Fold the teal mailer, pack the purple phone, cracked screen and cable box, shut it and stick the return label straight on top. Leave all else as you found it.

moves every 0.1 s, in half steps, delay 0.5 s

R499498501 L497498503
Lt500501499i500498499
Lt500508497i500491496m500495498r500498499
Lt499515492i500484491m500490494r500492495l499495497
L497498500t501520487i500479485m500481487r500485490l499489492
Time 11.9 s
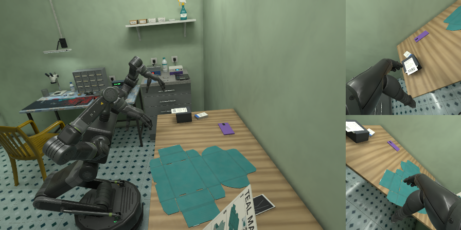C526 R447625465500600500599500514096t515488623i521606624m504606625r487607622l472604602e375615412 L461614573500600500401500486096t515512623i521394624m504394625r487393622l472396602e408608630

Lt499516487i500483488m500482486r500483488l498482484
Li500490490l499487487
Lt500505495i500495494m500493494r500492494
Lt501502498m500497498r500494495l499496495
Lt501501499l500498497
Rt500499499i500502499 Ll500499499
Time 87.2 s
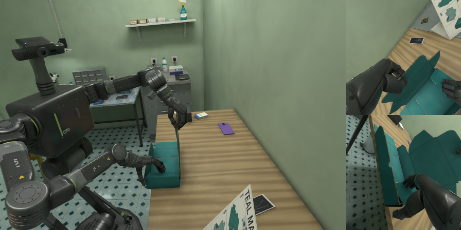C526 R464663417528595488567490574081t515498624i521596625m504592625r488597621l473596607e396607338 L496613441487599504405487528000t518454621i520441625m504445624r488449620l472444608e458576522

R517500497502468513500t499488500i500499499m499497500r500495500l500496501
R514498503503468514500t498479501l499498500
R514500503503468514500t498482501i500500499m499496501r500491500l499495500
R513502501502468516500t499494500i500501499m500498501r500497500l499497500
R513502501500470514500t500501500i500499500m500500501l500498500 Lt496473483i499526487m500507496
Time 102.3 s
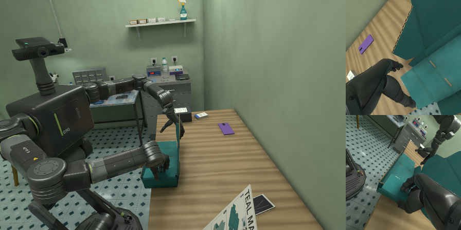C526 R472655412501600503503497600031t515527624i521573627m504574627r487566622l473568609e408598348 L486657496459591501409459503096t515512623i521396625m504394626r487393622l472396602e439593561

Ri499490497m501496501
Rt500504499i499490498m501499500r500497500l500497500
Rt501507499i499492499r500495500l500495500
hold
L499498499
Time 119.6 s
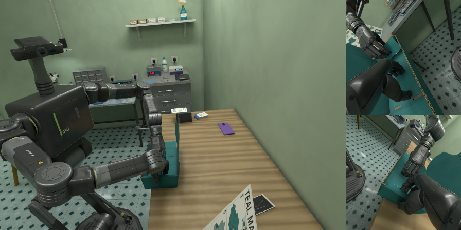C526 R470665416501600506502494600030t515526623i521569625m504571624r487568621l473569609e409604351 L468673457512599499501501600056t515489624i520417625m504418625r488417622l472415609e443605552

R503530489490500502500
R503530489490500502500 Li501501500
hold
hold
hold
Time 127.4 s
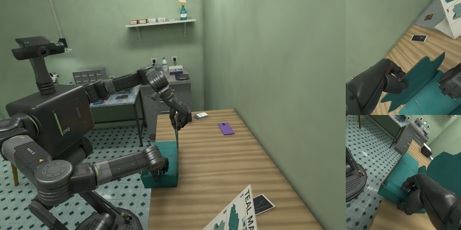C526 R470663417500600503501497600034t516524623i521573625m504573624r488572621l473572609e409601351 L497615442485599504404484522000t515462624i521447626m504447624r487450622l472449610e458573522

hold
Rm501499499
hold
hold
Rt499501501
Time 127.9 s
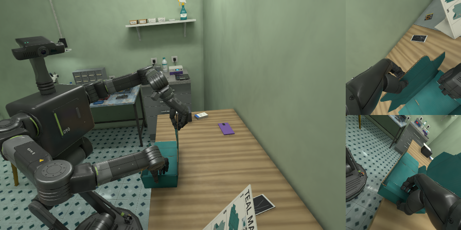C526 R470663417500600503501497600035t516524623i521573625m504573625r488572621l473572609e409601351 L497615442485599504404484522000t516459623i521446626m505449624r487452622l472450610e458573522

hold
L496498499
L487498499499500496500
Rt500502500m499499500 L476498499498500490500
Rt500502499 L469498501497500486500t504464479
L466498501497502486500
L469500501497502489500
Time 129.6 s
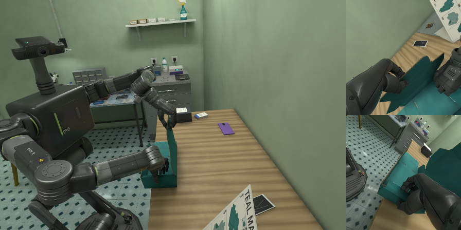C526 R470663417500600503501497600034t516524624i521573625m504573624r488572621l473572609e409601351 L487615443504600499403504523000t516459624i521447626m505449623r487453621l472450610e456573528

hold
R500502500t499501500m500501501r500498500
R501508499t500507499i499496499m500499500r500497500l499499500
R501510499t500513498i499493499m500497500
R500512497503498500500t501515497i499492499m500495499
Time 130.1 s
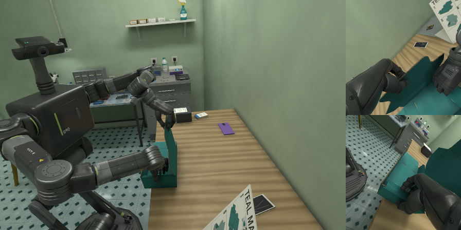C526 R470663417500600503501497600034t516524624i521573625m505573624r488572621l473572609e409601351 L485615443506600498403506523000t516459624i521447626m505449623r487453621l472450610e456573529

R500514497t501514497i500493499r500498500l500498500 Lt503464479i497528485
R500518497t500514497i500492499m500496500
R500522497m500497500r500498500l500498500
R499526496l500498500
R497526497
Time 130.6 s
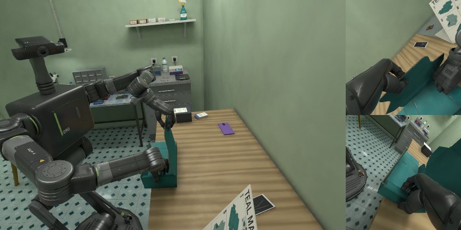C526 R471665416500600503501497600029t516527623i521571625m504572625r488569621l472571609e409602352 L485615443506600498403506523000t516459624i521447626m505449623r487453621l472450610e456573529

Rr500499500
hold
hold
R494508497507500501500t500510497i500496499
R491496497516500501500t500507499i500497500m500499500
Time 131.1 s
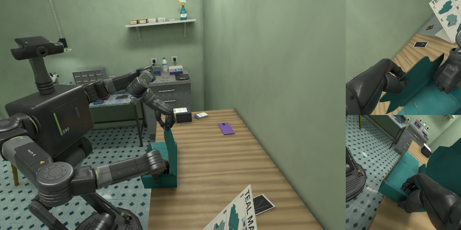C526 R471666416501600505500495600024t516530623i521568625m504569625r488567621l472569609e409604352 L485615443506600498403506523000t516460624i522447626m505449623r487453621l472450610e456573528

R489486500524500501500t500502500i500499500m500499500
R487476502527500501500t500495501i500500501m500499500r500502500l500503500
R490472496531500499500
R493474490537500499500t500501500i500501500m500498500r500499500l500499500
R496482485538500501500t500510498i500497499m500499500r500495500l500496500e480534492
R498486484538500501500t502523494i500489497m500496499e484534499 Le499494499
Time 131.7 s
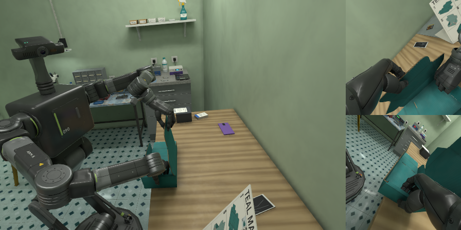C526 R471666416501599510501490599025t515529623i521569625m504569625r488568622l472568609e408606351 L485615443506600498403506523000t516460624i522447626m505449623r487453621l472450610e456573528

R500488486540500499500t504535486i499482495m500492497
R498490487540500499500t504537482i499481493m500491496l500499500
R498492490540500499500t502524489i499486495m500495498e488554521
R498494490540500499500t500514495i500485495m500495499r500497500l500497500e492556531
R497502492540500499500t500502500i500494499m500498501r500498500e495556540 Lt503464480r502506497
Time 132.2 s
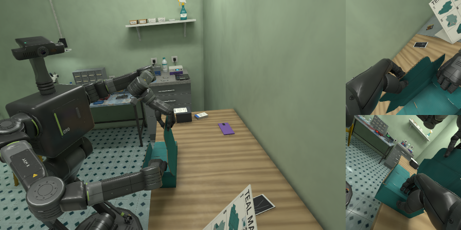C526 R469661415500593537501463593028t515525625i521569625m504568625r488567622l472568609e402613347 L485615442506600498403506523000t516460624i522447626m505449623r487453621l472450610e456573529

R497504492537500499500t501501501r500498500l500497500e501546542
R497508494527500501500t499482507i500505502m500504503e505536538
R497512497516500501500t499486506i500503501e508526530
R497520500507498501500t500496502i500496499m500500501
R496526504t500505498i499489496m500495498
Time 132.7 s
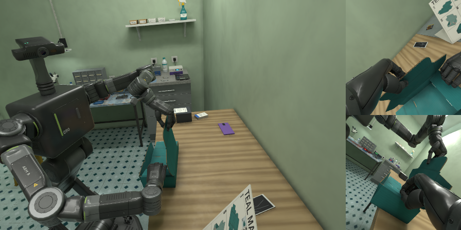C526 R469658413501574567500433574000t516552616i521559623m504559622r488563622l473566609e398625350 L485615442506600498403506523000t516460624i522447626m505449623r487452622l472450610e456572529

R496522504t500502500i499490497
R497516506499500501500t500496503i500493498m500498499r500497500l500497500
Rt500489506i500496499m500499500
Rt499484507i500498499m500501500
Rt499485507m500499500r500498500
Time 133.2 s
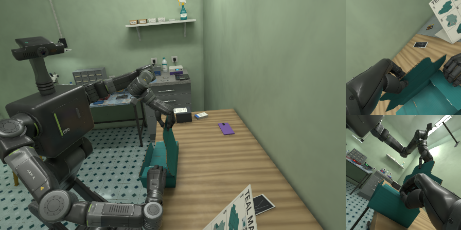C526 R469658411501558581500419558000t517552617i521561625m504562625r488561622l473563609e399633358 L485615442506600498403506523000t516460624i522447626m505449623r488452622l472450610e456572529

Rl500499500
Rm500499500
Ri500496500
R494512503490504502500t499484508i500497500
R494510503479512502500t499481508r500501500l500502500
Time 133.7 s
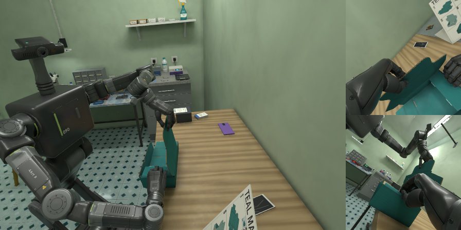C526 R469659412501557582500418557000t517556615i521562625m504561625r488559622l473560609e399633359 L485615442506600498403506523000t516460624i522447626m505449623r488452622l472450610e456573528

R493506504469520503500t498477509i500499500m500501501r500503500l500505500
R490504504465524502500t498476508r500504500
R489504506466524501500t498471509i499500500m500502500r500504500l500504500 Lt502464480r501507496
R490506507466522501500t498468509m500501500
R490508507468524502500t499464509i500501500m500501500l500502500
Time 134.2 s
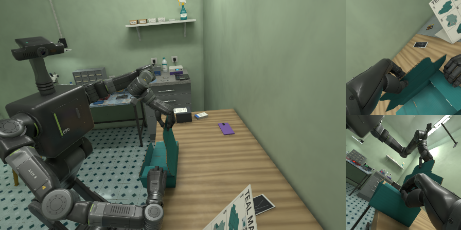C526 R469659412502558582500418558000t517556616i521563625m504561625r488559622l473559609e399633358 L485615442506600498403506523000t516460624i522447626m505449623r488452622l472450610e456573528

R492510506470526502500t499462508
R490512504476528502500t500458507i500502500m500502500r500502500l500502500
R489516503483532503500t500456506i500501500
R487520504489536503500t501456505i500502500m500502500
R487524507492538503500t502458503
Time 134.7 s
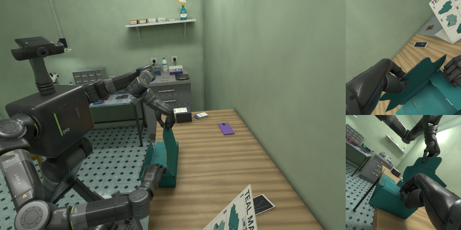C526 R469657412515577563513436575000t516550618i521563625m504563625r488563622l473565609e388631345 L485615442506600498403506523000t516460624i522448626m505449623r487453621l472450610e456573529

R487526510494536503500t505463501i500502500m500501500r500502500l500502500e484468473
R490522513496532501500t507477499i500501500m500501500e494462477
R493502510497530500500t505489498e501460482
R490496510497528500500t502514501i500493498m500497498e494488492
R489496511499526499500t501536499i499485495m500493497
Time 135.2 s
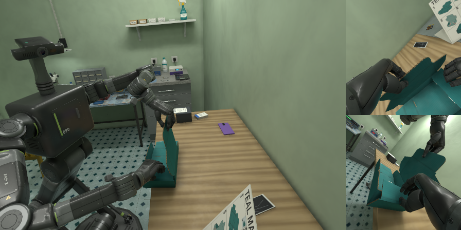C526 R468655411528586543535449579017t512532623i521565625m504565625r488565622l473567609e381624336 L485615442506600498403506523000t516460624i522448626m505449623r487453621l472450610e456573528

R492496509499526499500t501541498r500502500l499502500
R494498506497532500500t502537493i500489496m500495498
R496496504496534501500t503526490i500495497
R496496504496532504500t501509496i500503501m500502500l500501500
R497496503497526506500t499492503i500512504m500507503
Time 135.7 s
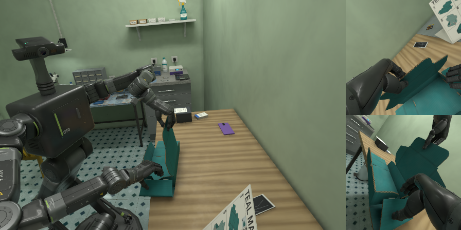C526 R467659413537588530556454568055t516495624i521565625m504565625r488567622l473569609e378617330 L485615443506600498403506523000t515460624i522448626m505449623r487452621l472450610e456573529

R494498503499522507500t499479505i501520504m500514503r500505500l500505500
R493498504499522510500t499482505i501513503m500508502r500500499l500501500
R493498504499522510500t499480503i500512502m500509501r500505500l500505500
R493498504499520510500t500488502i500503501m500502501r500501500l500501500
R492500503497520509500t500485500i500507500m500507500r500506500l500506500
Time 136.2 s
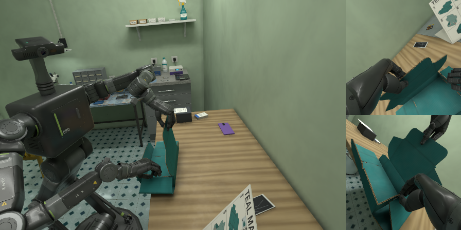C526 R465658414541589517573456553000t517542619i520553621m504559622r488569622l472571609e373632337 L485615442506600498403506523000t515460624i522448626m505449623r487453621l472450610e456573529

R493498504497520509500t501487500i500506500m500506500r500506500l500506500 Lt503464480r503508496
Rl500505500
hold
Rt502498500 Lr501506497
R499498499500500500500t502500500
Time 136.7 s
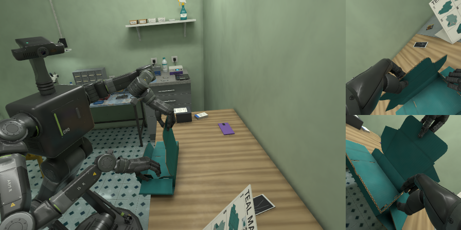C526 R464658414537593509585463538039t514519625i521573626m504573626r488573622l472576609e375639343 L485615442506600498403506523000t516460624i522448626m505449623r487453621l472450610e456573529

Rt502501500
Rt502503500
Rt501501500i500503500m500503500r500503500l500502500
R496490496504502504500t501502500
R493476487513504510500l500502500
R491464480517506514500t500499500i500503500m500503500r500503500l500503500
R491460478519508515500t499501500i500501500m500501500r500501500l500502500
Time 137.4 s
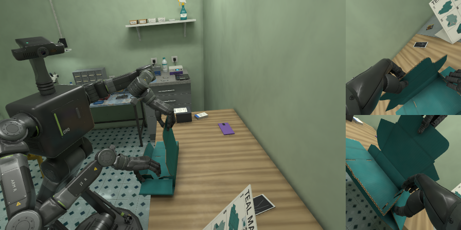C526 R463658414533594505589467530055t515509624i521578626m504578625r488579622l472581609e377640346 L485615442506600498403506523000t516460624i522448626m505449623r488452621l472450610e456573529

R490462479519508515500t499497500i500504500m500505500r500504500l500504500
R491468478519508515500t499500500i500501500m500501500r500501500l500501500
R491478475521508512500t500495500i500506500m500506500r500506500l500504499
R491490475524508510500t500499500i500501500m500501500r500501500l500501500
R490498473527508507500t500494500i500506500m500506500r500506500l501503500
R491502475528508505500t500499500i500501500m500501500r500501500l501500500
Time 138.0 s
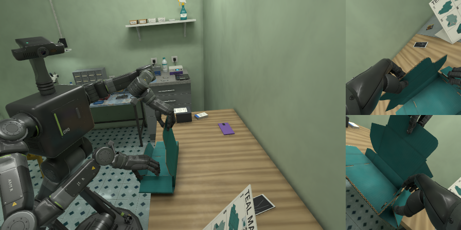C526 R462652412526596514593472523058t516510624i521583626m504582625r488583622l472585609e377637343 L485615442506600498403506523000t516460624i522448626m505449623r488452621l472450610e456573529

R490504473527508504500t500494500i500506500m500506500r500506500l500505498
R491506475527508504500t500498500i500501500m500501500r500501500l499503499
R491508475527508504500t500493500i500506500m500506500r500506500l499509497
R491510478527508504500t500498500i500502500m500501500r500502500l499504499
R490512479527508504500t500494500i500507500m500507500r500507500l499507497
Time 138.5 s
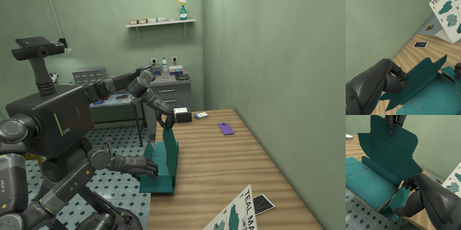C526 R460648406518593531597478512066t515506625i521587626m504587625r488588622l472590609e372635338 L485615442506600498403506523000t516460624i522448626m505449623r488452621l472450610e456573529

R490514482527508504500t500498500i500503500m500502500r500502500l499503499
R491518483528508502500t500494500i500506500m500507500r500507500l500506497
R491520489530508501500t500497500i500502500m500502500r500502499l500502499
R491522492530510498500t500494499i500505499m500506500r500506499l500504498
R493526493530510498500t500498500i500502500m500502500r500502500l500503499
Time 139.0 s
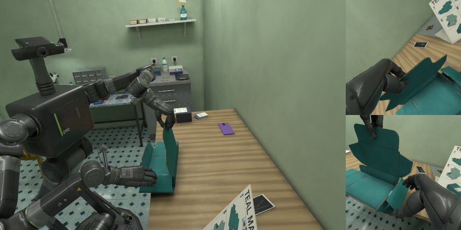C526 R458649400518584551598480500079t515499625i521594626m504594626r488594622l473594607e361636335 L485615442506600498403506523000t516460624i522448626m505449623r488452621l472450610e456573529

R491528494530508498500t500495499i500505499m500506500r500506500l500505497
R493528496530508498500e473504502
R494520497524506498500
R496510499
R497502500503502500500
